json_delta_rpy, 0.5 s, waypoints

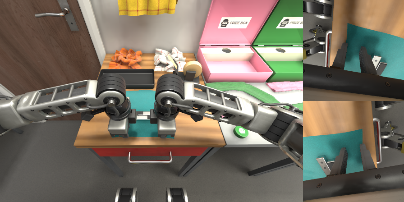R 323 -41 813, 0 0 -100, -100 0 0, 28. L 324 91 813, 0 0 -100, 100 0 0, 27. Base. Head 0 52. Camera 114 0 1249, 62 0 -79, 0 -100 0

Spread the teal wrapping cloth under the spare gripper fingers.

{"right": {"position": {"x": -0.1, "y": 0.0, "z": -2.9}, "rotation": {"roll": -0.1, "pitch": 0.2, "yaw": 0.4}, "grip": 0.11}, "left": {"position": {"x": 0.0, "y": 0.0, "z": -2.9}, "rotation": {"roll": 0.0, "pitch": -0.1, "yaw": -0.2}, "grip": 0.08}, "base": {"forward": -0.4, "left": 0.0, "turn_left": 0.0}}
